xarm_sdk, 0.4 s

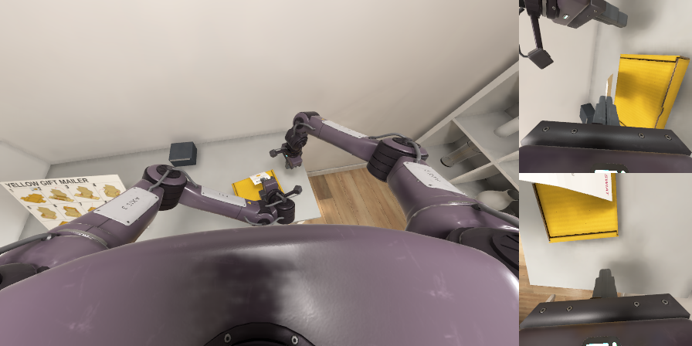R 525 -173 115, 0 0 -100, 96 29 0, 0. L 425 -45 177, 78 24 -57, -55 -17 -82, 0. Base. Camera 120 -6 841, 46 -3 -89, -7 -100 0
right.set_servo_cartesian([525.5, -172.6, 114.8, 179.9, -0.2, 107.2])
right.set_gripper_position(0)
left.set_servo_cartesian([425.3, -44.6, 176.8, -124.9, 0.0, -72.9])
left.set_gripper_position(0)
base.move(0.0, 0.0, 0.0)

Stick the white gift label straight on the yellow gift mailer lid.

right.set_servo_cartesian([525.5, -172.5, 114.8, 179.9, -0.2, 107.2])
left.set_servo_cartesian([423.0, -45.3, 155.5, -125.0, 0.1, -72.4])
left.set_gripper_position(1)
base.move(-0.1, 0.0, 0.0)
